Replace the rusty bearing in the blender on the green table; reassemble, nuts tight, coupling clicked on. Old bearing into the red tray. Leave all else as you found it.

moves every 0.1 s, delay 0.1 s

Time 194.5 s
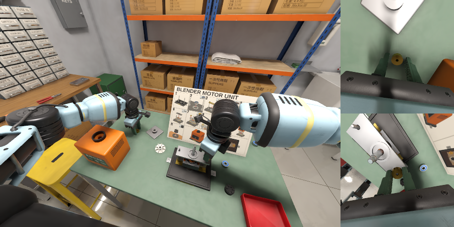C540 R538606308500600501562500579024e606538273 L452635367500600500469500405038e407559307 E512540

R500500500500449500500e500501500
R500500500500449500500
R500500500500449499500
R500500501500449500500e500499500
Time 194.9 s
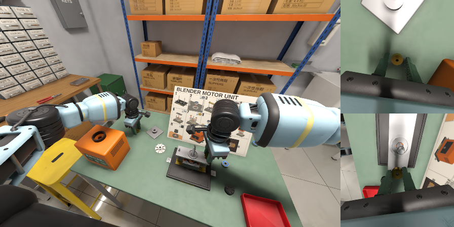C540 R538606308500600501489499599024e606538273 L452635367500600500469500405038e407559307 E512540

R500500501500449500500
R500500501500449499500
R500500501500450500500
R500500501500450500500e500500500
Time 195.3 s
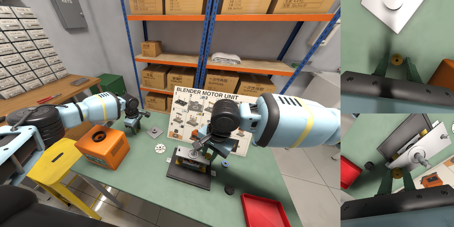C540 R538606308500600501423500563024e606539273 L452635367500600500469500405038e407559307 E512540

R500500500500449500500
R500500500500449500500
R500499501500461500500e500499500
R500498501500481500500
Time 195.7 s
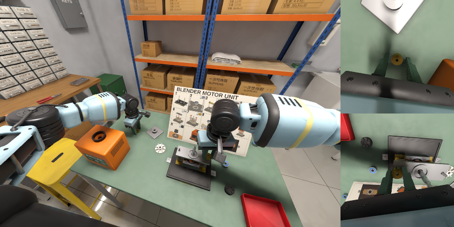C540 R538606308500600500400500492024e606540273 L452635367500600500469500405038e407559307 E512540

hold
hold
R500499500
hold
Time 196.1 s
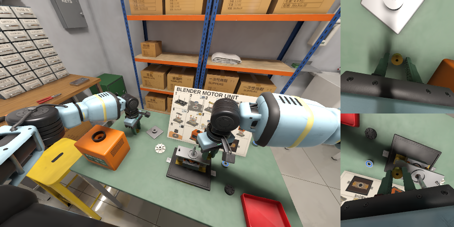C540 R538606308500600500403500475024e606539273 L452634367500600500469500405038e407559307 E512540

hold
R500499500500517500500 L500489500
R500499500500533500500 L502476498500500500503
R500499500500538500500 L510466493
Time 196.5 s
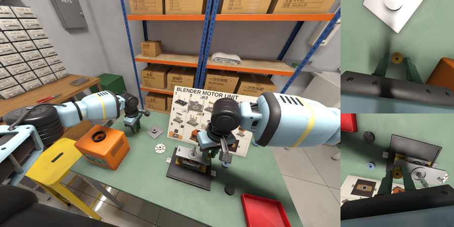C540 R538605308500600500400500493024e606539273 L452631367500600500469500405038e407558307 E512540

R500497500500537500500e499495500 L518462487e496480500
R500489500500527500500 L523461483e498479501
R502479500500516500500 L527463481500500500504e502482502
R513474502500514499500 L529465479e505484503
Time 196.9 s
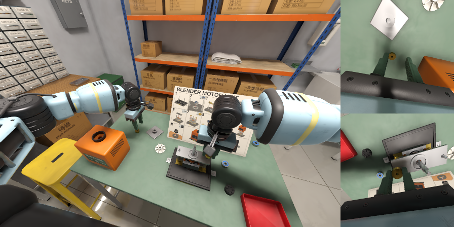C540 R538602308500600500408500538024e606537273 L460615361500600501469501405045e405550307 E512540

R525472504500516500500 L531464478e507483503
R535480505500518500500 L532466476
R541489506500518500500 L533467476499500500505
R543497506500518500500 L534469476
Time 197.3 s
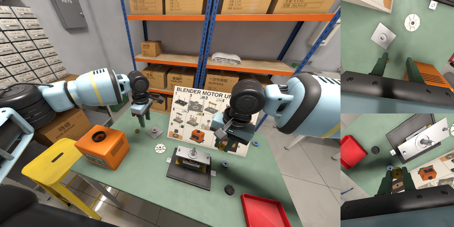C540 R553592311500600500422500563024e615532265 L475598349500600501469501405050e409542308 E512540

R543501507500519500500 L534470476
R544504507500518500500e519502480 L535471475e519484504
R544507507500518500500e517502481 L535473474500500500504e523482504
R542509507500518500500 L536475473e526484504
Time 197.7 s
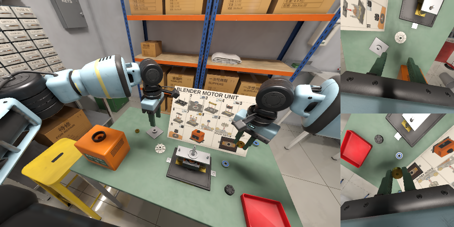C540 R570593313500600500440500580024e622534258 L488586339500600500469501405054e415537310 E512540

R542512506500518499500 L537478473500500500503e529487504
R542514507500519499500 L539482473e531489503
R540516507500518500500 L540486472e533490502
R539518506501518500500 L540493471e534493501
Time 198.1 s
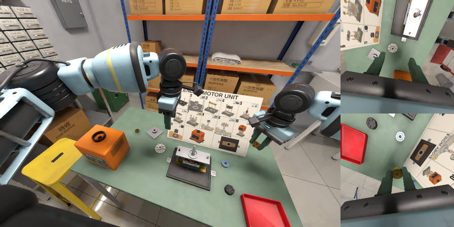C540 R589598316500600500465500594024e628536251 L505577327500600501469501405057e427531311 E512540

R538522506501518500500 L539504471499500500504e533497500
R536522507500518500500 L536516474
R535528505500519500500 L530532478
R531531505500519500500 L520540486
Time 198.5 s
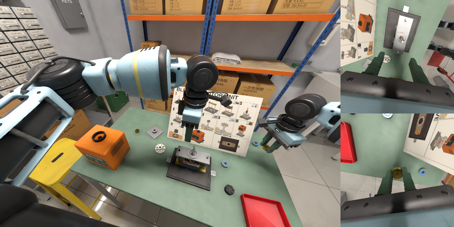C540 R607610318500600500496500600024e632542246 L523583314500600500469500405061e445531312 E512540

R526534505500518500500 L511541492500500500503
R518537504500517499500e498513503 L504534496
R511537502501516499500e497512505 L501524499
R504530501501513500500 L500513500
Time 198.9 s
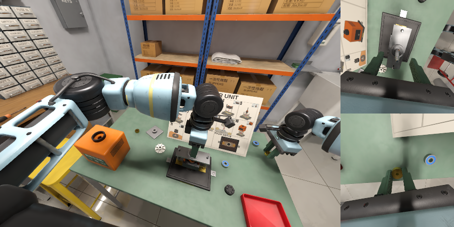C540 R615624320500600500520500598024e632547247 L526597311500600500469500405064e448538312 E512540

R501520501500509500500 L500504500
R500511500500505500500
hold
hold
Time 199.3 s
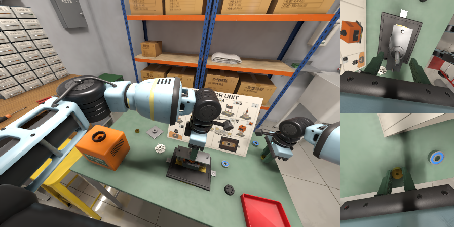C540 R616632320500600500531500595024e631551248 L526599311500600500469500405064e448540312 E512540

hold
R500503500 L500509500
R500507500 L500518500
R500508500 L500520500
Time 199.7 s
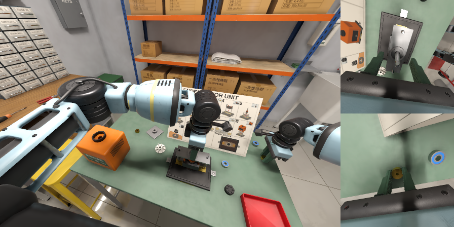C540 R616633320500600500531500595024e631552248 L526602311500600500469500405064e448541312 E512540

R500505501 L500517500e500506500
R499504500 L500513500
R499504499 L500508500
hold
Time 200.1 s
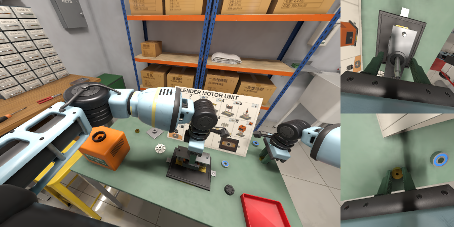C540 R616636320500600500531500595024e630553249 L526609311500600500469500405064e449544312 E512540

hold
L500500500501499499460
L500500500501499500460
L500500500500500500460
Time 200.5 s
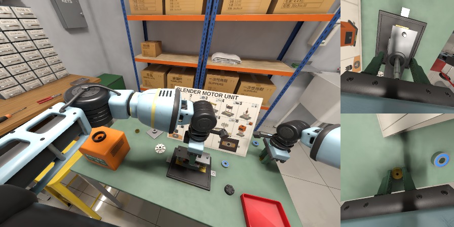C540 R616636320500600500531500595024e630553249 L526609311501600501470501405055e448545312 E512540

L501500500500500500460
L500500500500500500490
L500500500500500500490
L500500500500500500490
hold
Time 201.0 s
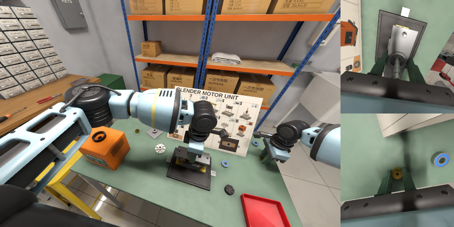C540 R616636320500600500531500595024e630553249 L526609311500600501470501405048e449545312 E512540

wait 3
R501500500500500500514 L500489500
L500478500
L500471501
L500468500
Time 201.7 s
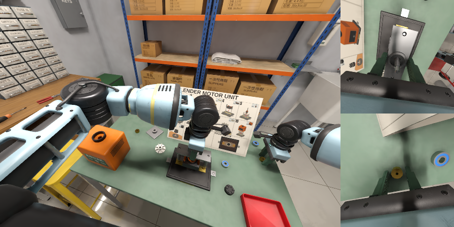C540 R616636320500600500531500595038e630553249 L526601311500600501470501405048e448541312 E512540

L500467500e499480498
L498468500
L488473499
L475481498499500500500
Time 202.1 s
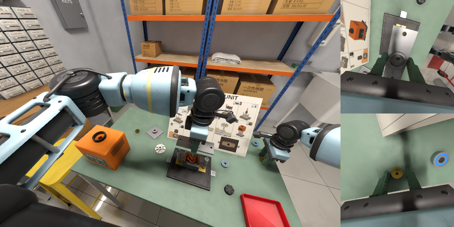C540 R616636320500600500531500595038e630553249 L525590312500600501470501405048e447535312 E512540

R499499501 L461493498
L453505498e453501500
L452514498
L453519498
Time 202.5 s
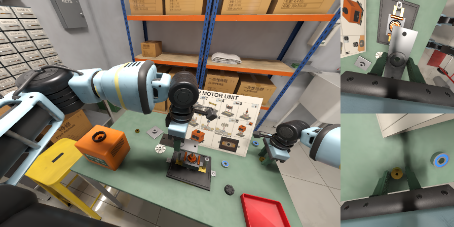C540 R616636320500600500531500595038e630553249 L507588311501600500470501405048e432533312 E512540

L455525498
L458530497499501500500
L461533497
L465536498e468516489
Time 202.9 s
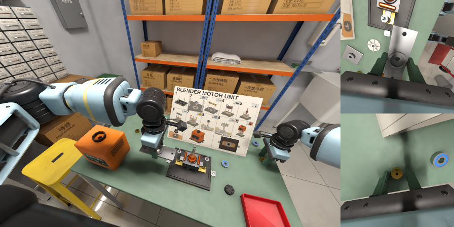C540 R616636320500600500531500595038e630553249 L488600310501600500469500405048e412540309 E512540

L472541499e475517490
L477544499e481521491
L485545499e490522494
L492544499e497522497
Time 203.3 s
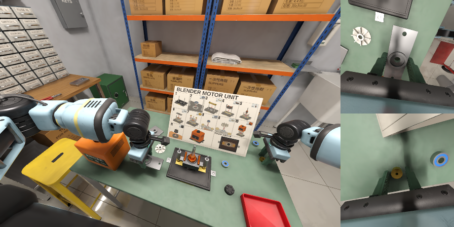C540 R616636320500600500531500595038e630553249 L476618310501600500469500405048e400548305 E512540

L497534500e501517499
L499524500e503511500
L500511500
hold
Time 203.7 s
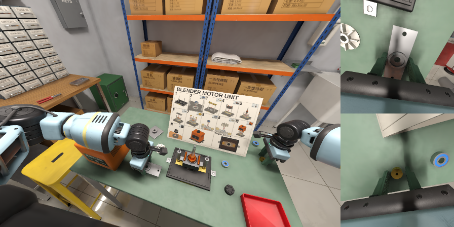C540 R616636320500600500531500595038e630553249 L475632309501600500469500405048e400556304 E512540

hold
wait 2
L500504500500500501500
L500508500
L500507500
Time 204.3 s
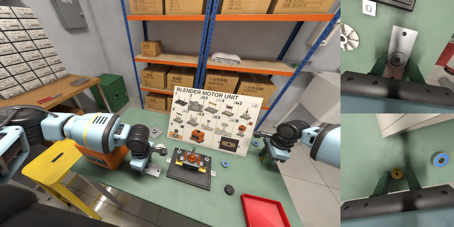C540 R616636320500600500531500595038e630553249 L475633309500600500469500405048e400557304 E512540

L500505501
L500504500
L500503500
L500503499500500500500
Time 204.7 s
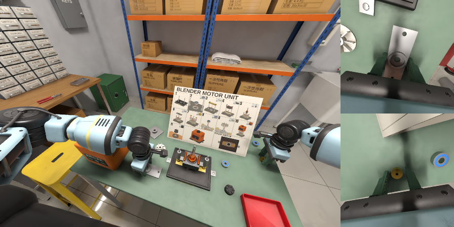C540 R616636320500600500531500595038e630553249 L475635310500600500469500405048e401558304 E512540

hold
hold
L500502500499500500516
L500499500
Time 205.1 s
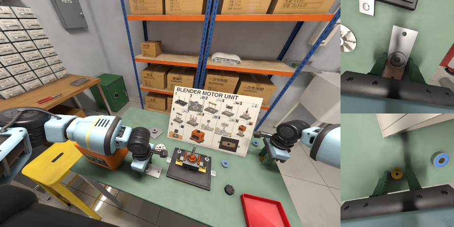C540 R616636320500600500531500595038e630553249 L475635310500600501469501405048e401558304 E512540

L500490499
L501478500500500500496
L509468501
L517462500500500500494
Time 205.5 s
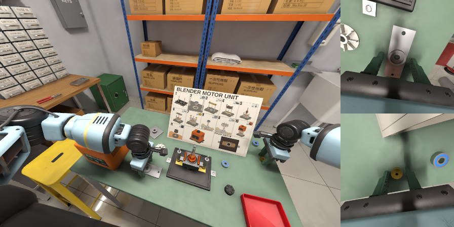C540 R616636320500600500531500595038e630553249 L476629310500600500469500405059e401554305 E512540

L525460501
L531463502500500500495e527480512
L534464502e532479512
L535466501500500500495e534482510
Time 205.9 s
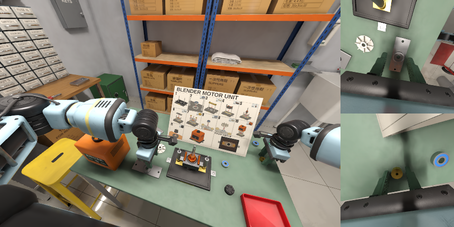C540 R616636320500600500531500595038e630553249 L486614310501600500469501405049e408548308 E512540

L537468502e535484509
L538469502500500500494e537484507
L539471502e538486505
L541472502500500500496e539484502
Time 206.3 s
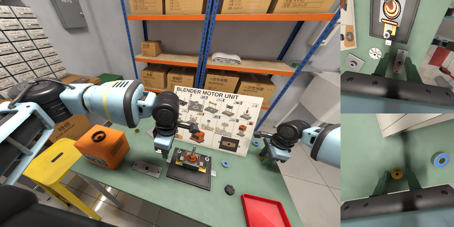C540 R616635320500600500531500595038e630553249 L501599310500600500469500405038e424540312 E512540

L541477502
L541480502500500499497
L533494501
L524504501
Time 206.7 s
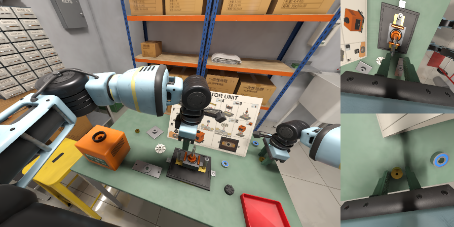C540 R616636320500600500531500595038e630553249 L519590311500600500469500405031e442536313 E512540

L512513501
L504516501
L500511501
L500504500
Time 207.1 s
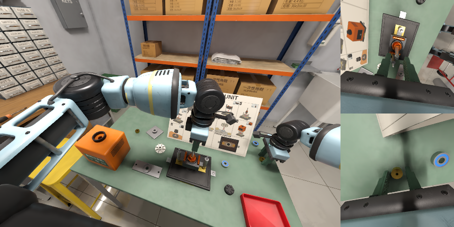C540 R616636320500600500531500595038e630553249 L526594311500600500469500405031e448538312 E512540

hold
hold
L499511500
L499521500501500501500e501508501
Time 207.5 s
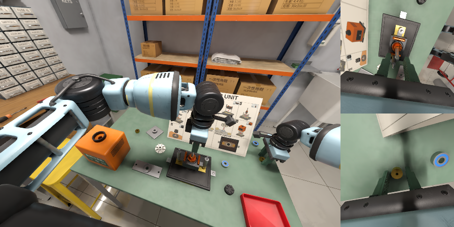C540 R616636320500600500531500595038e630553249 L526595312501600500469500405031e448539312 E512540

L499525500e501509501
L500521500e501509500
L500516500
L500511500
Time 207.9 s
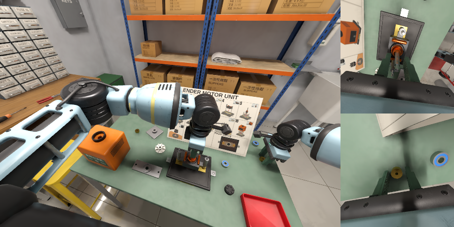C540 R616636320500600500531500595038e630553249 L526605311500600501469501405031e448543313 E512540

L500506500
hold
L500500500500500500469
hold
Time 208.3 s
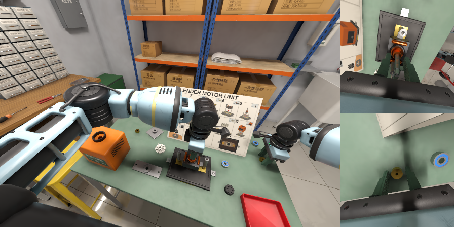C540 R616636320500600500531500595038e630553249 L526607311500600501469500405031e449545312 E512540

hold
hold
hold
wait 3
R500488500 L500490500
